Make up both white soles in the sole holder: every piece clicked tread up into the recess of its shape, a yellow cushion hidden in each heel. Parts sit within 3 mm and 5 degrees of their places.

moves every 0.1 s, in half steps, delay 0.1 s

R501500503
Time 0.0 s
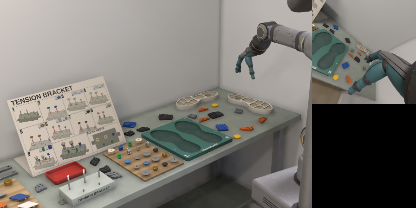C522 R584639666500600500456500590080t513490603i518589604m503590605e632601574

R507508508500506500500t500503501i500498501m500499500
R518520522500518500500t500513503i500492502m500495500
R539538538500536500500t500504501i500497501m500498500
R561552553500554500500t500514502i500491502m500493500
R587562562500568500500t500495499i500503499m500501500
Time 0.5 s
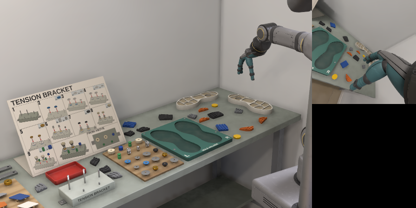C522 R586641668500600500463500593075t513497605i518584606m503586605e632601575

R609570564500578500500m500501500
R628574562500582500500
R638574556501582498500
R646572549501578498500
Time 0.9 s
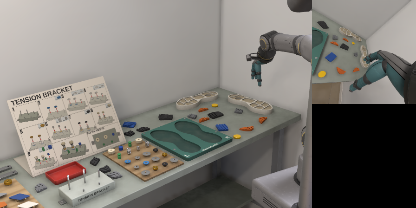C522 R601651677500600499500501600080t513494605i518586605m503586605e630601578

R647572543501576498500
R649570537501574498500
R651572534501572498500
R651574529501568498500
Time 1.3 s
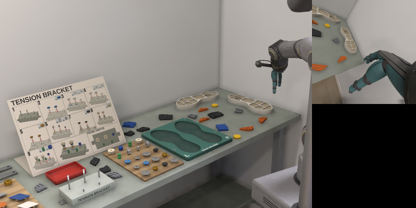C522 R623662685500600499541501591080t513493604i518587605m503587605e629602584

R648576526501566498500
R646580522500564500500
R643586518500562500500
R632592517501556498500
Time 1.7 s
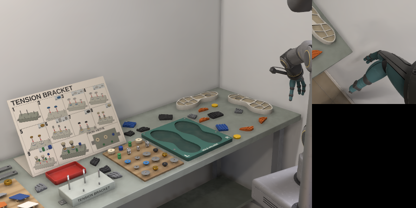C522 R646674689500600499571501571080t513492604i518587605m503587605e629604594

R616596514501548498500
R589592511501536498500
R558584505501524498500
R532562503
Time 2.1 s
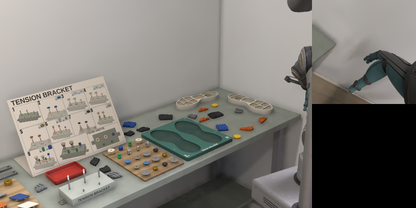C522 R665689691500600499587501549080t513492604i518587605m503587605e629609606

hold
R506516501
hold
hold
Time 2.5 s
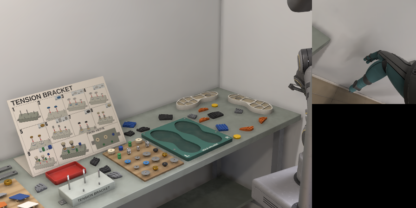C522 R669696692500600500590500544080t513492604i518587605m503587605e629612611

hold
B501500501
B507499504
B519497509
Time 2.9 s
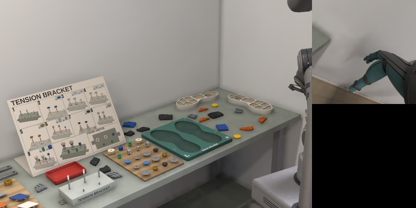C522 R669697692500600500590500544080t513492604i518587605m503587605e629612611

B533494515
R497502505 B545493521
B555492527
B562491531
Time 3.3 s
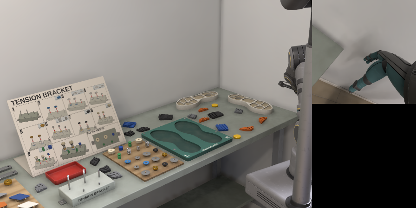C522 R659697707500600500588500548080t513492604i518587605m503587605e624612622

B567490533
B569490534
B569490533
B565490531
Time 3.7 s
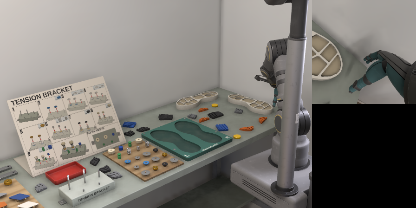C522 R637697733500600500583500556080t513492604i518587605m503587605e611612645

B557491528
B547493524
B536494518
B524496511
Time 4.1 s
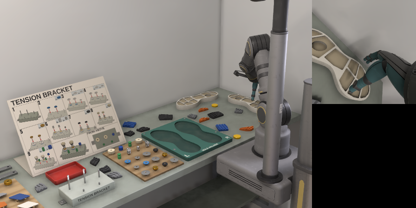C522 R617697754501600500578500562080t513492604i518587605m503587605e597612665

hold
hold
hold
hold
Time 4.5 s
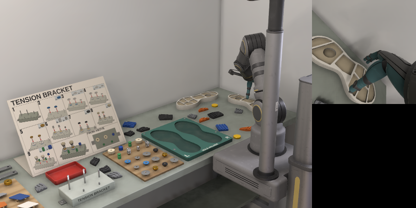C522 R614696757501600500578500563080t513492604i518587605m503587605e593612670

hold
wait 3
R495512513
R489526526
R483540534
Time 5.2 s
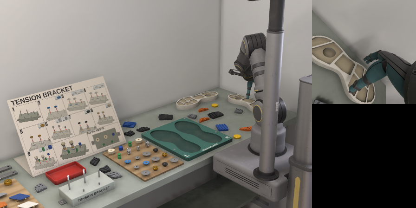C522 R614697758500600500578500563080t513492604i518587605m503587605e593612670

R481546533
R487548522
R492548512
R497536505
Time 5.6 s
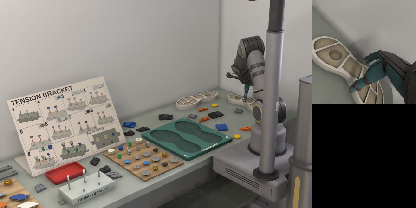C522 R611703762501600500578500563080t513492604i518587605m503587605e591616676

hold
hold
hold
hold
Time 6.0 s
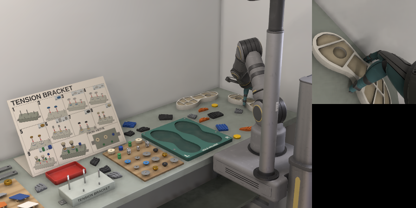C522 R611708763501600500578500563080t513492604i518587605m503587605e590618678

Rt500504500i500496500m500497500
Rt500509500i500490500m500492500
Rt500512500i500487500m500488500
Rt500511500i500487500m500488500
Ri500494500m500502500
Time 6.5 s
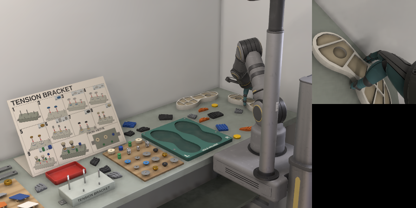C522 R611708763501600500578500563065t513501605i518577605m503580605e590618678

Rm500499500
Rt500517500i500491500m500495500
Rt501526498i499484499m500489499
Rt502530496i499481498m500488499
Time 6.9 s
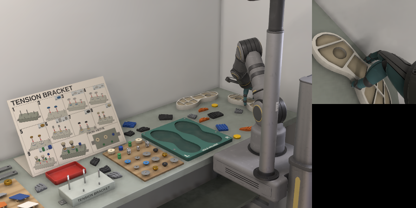C522 R611708763501600500578500563060t513503604i518573605m503579605e590618678

Ri499481498m500488499
Ri500481498
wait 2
R500480500
R496460498499498502500
R487446494500486500500
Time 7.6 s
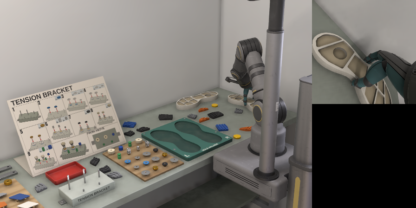C522 R611708763501600500578500563058t513505605i518573605m503578605e590618678

R476444486500472500500
R461454476500454500500
R450466466500440500500
R442476460498430499500
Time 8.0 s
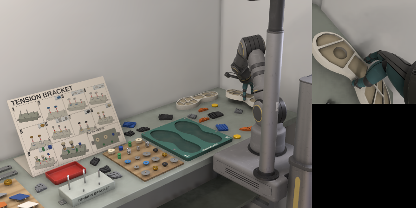C522 R608700761500600500570500571058t513505605i518573605m503578605e592614673

R439482456498428499500
R438486455498426499500
R438488453500426500500
R439492451500426500500
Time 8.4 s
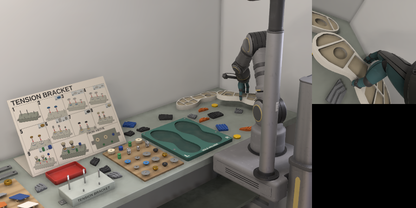C522 R599696755501600500539500592058t513505605i518573605m503578605e596608663

R438492449500426500500
R438494449498426499500
R439494447499426497500
R440494445501426498500
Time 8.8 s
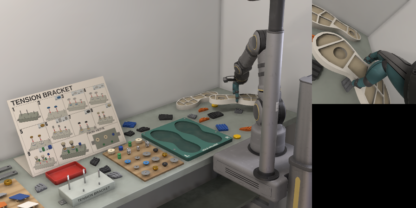C522 R589695747501600500500500600058t513505605i518573605m503578605e601605656

R439496443501426498500
R438496440500426500500
R438496440500426500500
R437496439499426502500
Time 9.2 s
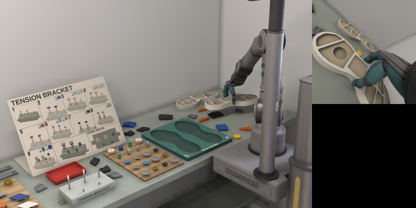C522 R580695738503600501461500592058t513505605i518573605m503578605e604603651

R438496437499424502500
R437496434499424502500
R438498433499424502500t500529496m501488499
R437500430499426502500
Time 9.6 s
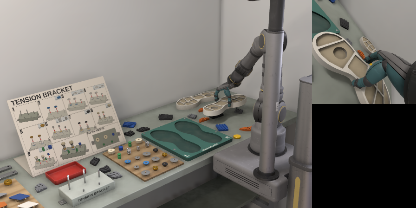C522 R571695728503600502429501570058t513505605i518573605m503578605e604603648

R439500429499426502500e501500498
R439500426499426502500e504500502
R441500426500426500500
R440502423500426500500
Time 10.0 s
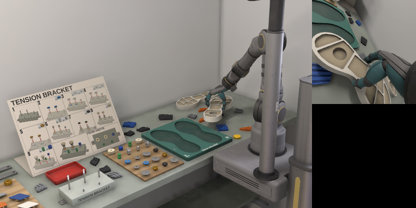C522 R562695717502600504407500537058t512505605i518573605m504578605e604602647

R441502421502426501500
R441504421499426502500t503529496m499488499
R442504419499426502500
R443508418500426500500
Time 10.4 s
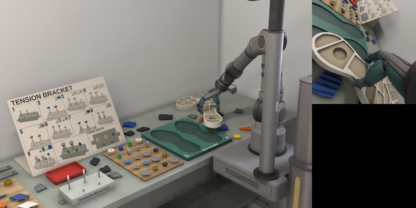C522 R552695705500600505400500498058t512505605i518572605m504578605e604602648

R443510418500426500500
R447512422500432500500
R453512429499438502500
R462516443499450502500
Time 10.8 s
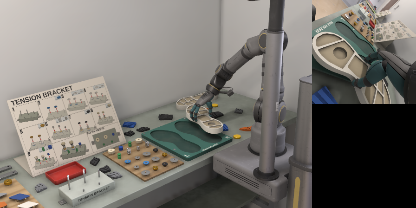C522 R544697692498600505409500459058t513505605i518573605m503578605e606604654

R470518453500460500500
R480516472500476500500
hold
hold
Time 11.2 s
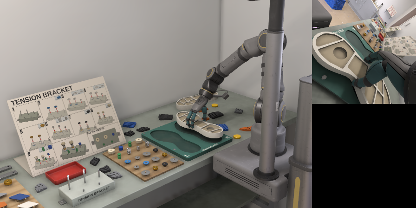C522 R538700684497600504421500438058t513505605i518572605m503578605e606606660

hold
R500498500
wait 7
R501498503
hold
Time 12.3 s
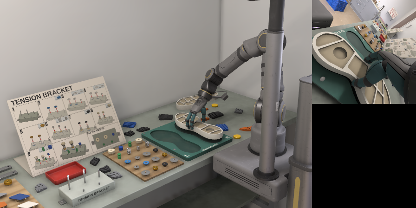C522 R538700683497600504422500437058t513505605i518572605m503578605e606606661

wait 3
R496508498
R494518495498502499500
R494522495
R496518496
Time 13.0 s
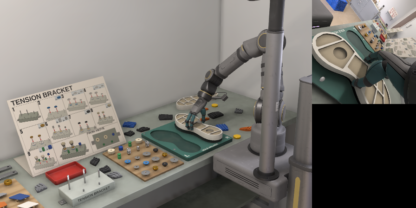C522 R537702683497600504422500438058t513505605i518572605m503578605e606607662

R498514499
R500512500
R500512500
R500510500
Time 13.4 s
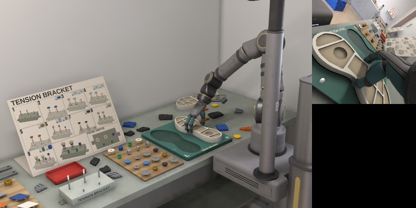C522 R537704682497600503422500438058t513505605i518572605m503578605e606608664

R500508500
R500506500
hold
hold
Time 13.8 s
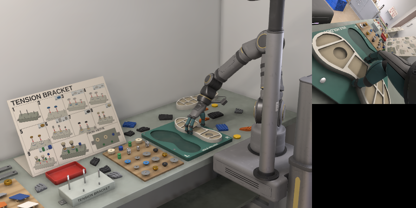C522 R537706682497600503422500438058t513505605i518572605m503578605e607609666

R501500503
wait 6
R500500500t500515500i499490500m500494500
Rt499500500i500499500m500499500
Rt500499500i500501500m500501500
Rt500499500i500502500m500502500
Rt501499500i500502500m500503500
Rt501499500i500503500m500503500
Rt500492500i500509500m500508500
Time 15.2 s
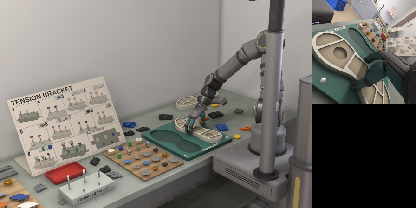C522 R537706682497600503422500438064t513501605i518575605m503581605e607609666

Rt500491499i500510500m500509500
Ri500508500m500505500
Rm500500499
R499488502t500499500i500501500m500498500
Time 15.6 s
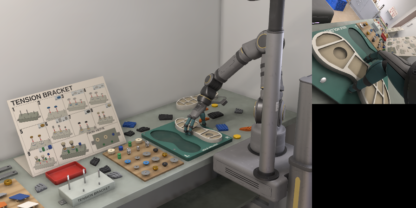C522 R537706682497600503422500438080t513492604i518586605m503588606e607609666

R501468503
R503452521500510500500
R509444554498524499500
R516448593497544501500
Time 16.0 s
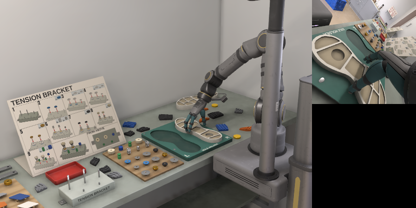C522 R537701683497600503420500439080t513492604i518587605m503587605e606607663

R520456629497558501500
R525468649498568499500
R526476661498572499500
R527484664498576499500
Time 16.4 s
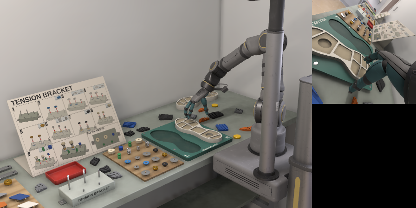C522 R540695702498600503406499466080t513492604i518587605m503587605e607607662

R528488666498576499500
R528490666500578500500
R528494666500578500500
R528496666500578500500
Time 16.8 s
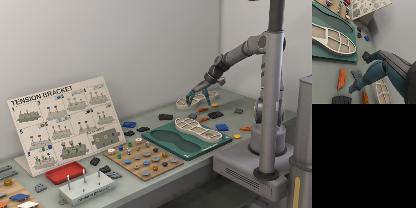C522 R544693728500600501400500505080t513492604i518587605m503587606e608610669

R528500666500576500500
R528502666500576500500
R528504666500576500500
R526508661500574500500
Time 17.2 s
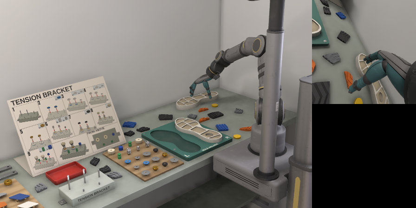C522 R549692753500600500411500545080t513492604i518587605m503587606e605616677

R525512651502570501500
R519516631502560501500
R513522603502548501500
R510520570502534501500
